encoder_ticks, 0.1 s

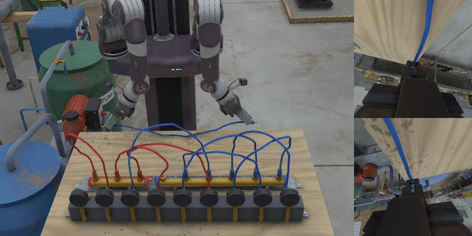R joints -29 40 24 118 -70 38 9, 320 -189 72, 6 -62 -78, 100 3 5, 11. L joints 4 35 33 123 -106 42 22, 295 348 72, -1 64 -77, -99 -8 -6, 12. Torso joints 738. Base. Camera 1737 240 1084, -82 -9 -57, -8 100 -5
1713,2508,2326,3392,1256,2476,2154,11,2092,2451,2424,3443,841,2523,2304,12,738,0,0,2048

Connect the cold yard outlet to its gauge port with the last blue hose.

1743,2487,2317,3398,1253,2464,2142,0,2094,2432,2395,3453,868,2486,2273,0,738,0,0,2048
